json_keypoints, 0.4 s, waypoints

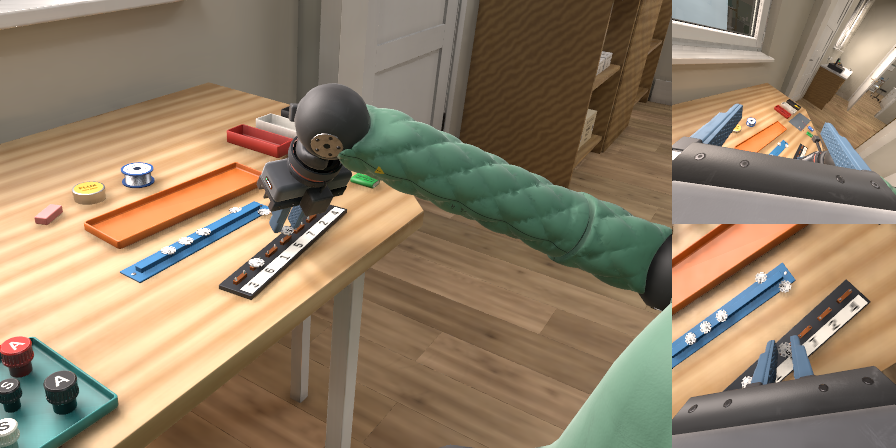R 796 -12 40, 48 11 -87, 21 -98 -1, 19. L 704 236 404, 88 -41 -22, -39 -91 13, 110. Camera 16 237 481, 81 -34 -48, -36 -93 5
{"right": {"points": [738.3, -25.3, 144.5, 792.2, 7.2, 40.4, 800.5, -31.3, 40.2]}, "left": {"points": [597.4, 285.4, 430.2, 678.2, 177.0, 412.1, 728.9, 295.5, 395.3]}}

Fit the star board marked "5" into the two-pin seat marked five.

{"right": {"points": [748.8, -21.8, 148.3, 794.0, 7.1, 39.3, 801.8, -29.1, 39.2]}, "left": {"points": [597.3, 285.4, 430.1, 678.2, 177.0, 412.0, 728.9, 295.5, 395.3]}}
